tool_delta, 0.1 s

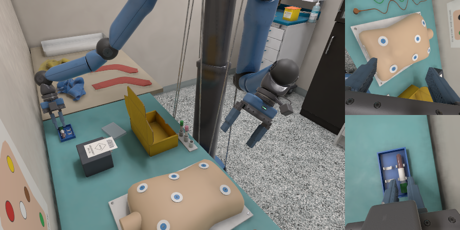R -527 669 844, 24 88 -40, -86 0 -52, 21. L 201 451 524, -54 77 -34, -83 -55 6, 94. Base. Camera 706, 0 58 81, 100 0 0

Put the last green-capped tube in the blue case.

R512498482500501502511 L500500500 B500500500
